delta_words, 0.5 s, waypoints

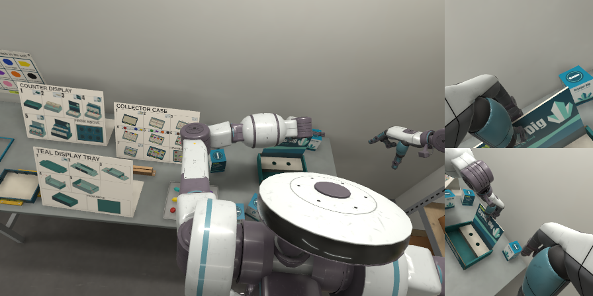R 735 855 632, 0 100 0, -43 0 90, 78, tips 21 -11 153, 22 121 155, 9 54 93. L 438 1063 848, 1 100 2, -2 3 -100, 0, tips 22 -47 153, 30 -65 155, 6 -65 155. Base. Camera 1269, 8 81 58, 100 -9 0

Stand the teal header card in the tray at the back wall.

R right 0 open 1t500500500i500505498m500500500 L left 1 down 4 away 1 tipaway 0t500501500i500499500m500499500 B500500500
